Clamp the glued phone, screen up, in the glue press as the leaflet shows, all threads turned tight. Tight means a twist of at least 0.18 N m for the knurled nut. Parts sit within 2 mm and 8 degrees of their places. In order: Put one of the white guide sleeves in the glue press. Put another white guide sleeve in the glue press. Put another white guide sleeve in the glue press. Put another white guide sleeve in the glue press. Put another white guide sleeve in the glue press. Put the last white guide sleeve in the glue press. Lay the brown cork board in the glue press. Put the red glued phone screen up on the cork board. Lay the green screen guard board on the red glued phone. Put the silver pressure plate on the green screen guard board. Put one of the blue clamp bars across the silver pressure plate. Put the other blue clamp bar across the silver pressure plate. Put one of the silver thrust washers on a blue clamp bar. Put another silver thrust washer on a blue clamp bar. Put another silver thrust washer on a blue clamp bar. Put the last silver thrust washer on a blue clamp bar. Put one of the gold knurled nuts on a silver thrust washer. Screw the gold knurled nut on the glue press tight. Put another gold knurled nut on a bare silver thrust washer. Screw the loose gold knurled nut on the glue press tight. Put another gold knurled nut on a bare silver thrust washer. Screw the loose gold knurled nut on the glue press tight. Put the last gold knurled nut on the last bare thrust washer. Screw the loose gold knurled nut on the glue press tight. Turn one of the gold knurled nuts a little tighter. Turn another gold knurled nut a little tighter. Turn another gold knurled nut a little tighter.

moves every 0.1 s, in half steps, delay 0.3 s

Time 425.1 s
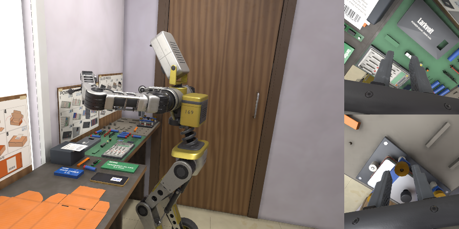C513 R447611688500600500432500574034e519556692 L393581542500600500470500595027e425543479

R499512502500458500500
R500506500500420500500
R498500499500402500500
R500500500500398500500
R500500500500398500500
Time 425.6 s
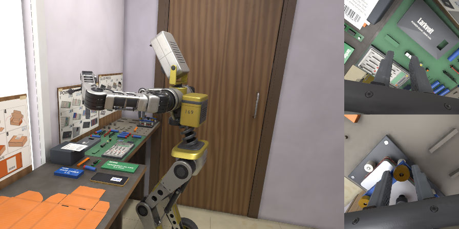C513 R447615688500600500419500558034e519556692 L393581542500600500470500595027e425543479

R500500500500398500500
R500500500500398500500
R500500500500398500500e502492501
R500500500499398502500
R500498500499400502500
